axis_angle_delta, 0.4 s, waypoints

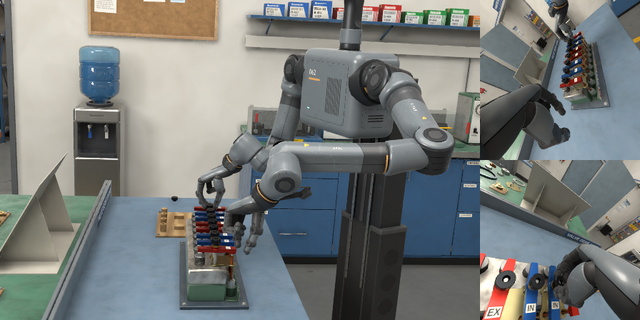R 435 -121 176, 0 0 -100, 64 -77 0, 15, tips 11 31 122, 25 61 124, 6 64 124, -14 42 56. L 539 300 217, 17 4 -98, -25 97 0, 13, tips 16 -26 123, 25 -67 125, 6 -43 74, -13 -40 67. Base. Camera 1129 1417 719, -44 -87 -23, -89 45 5

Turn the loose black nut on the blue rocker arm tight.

right position: -0.1 -0.2 0.0; rotation: -0.08 0.16 0.98 1.4; gripper: 1.8; thumb: 0.0 -0.2 0.0; index: 0.0 0.2 0.0; middle: 0.0 0.2 0.0; ring: 0.0 -0.1 0.0
left position: -0.1 -0.1 0.0; gripper: 1.2; thumb: 0.0 0.0 0.0; index: 0.0 0.1 0.0; middle: 0.0 0.0 0.0; ring: 0.0 0.0 0.0
base: 0.0 0.0 0.0
